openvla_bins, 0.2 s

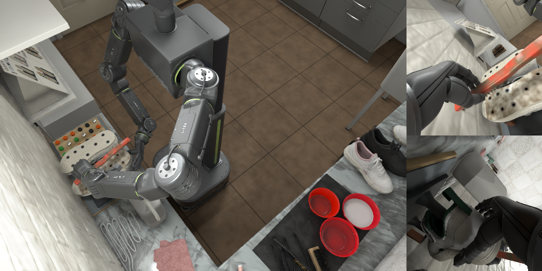R -340 120 1247, -78 50 -36, 62 69 -38, 81, tips 13 -17 100, 18 92 103, 4 92 104, -10 91 101, -23 89 85. L -414 130 1041, -20 33 92, 74 67 -8, 14, tips 15 -26 105, 20 -52 106, 6 -53 105, -9 -36 47, -18 -35 43. Base. Camera 1271, 0 -49 -87

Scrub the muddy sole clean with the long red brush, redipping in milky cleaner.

151 114 138 128 128 128 255 129 131 130 128 128 128 128 128 128 128 129 128 128 128 128 141 124 113 138 109 123 0 128 128 128 128 128 128 128 128 128 128 128 128 128 128 128 128 128 128
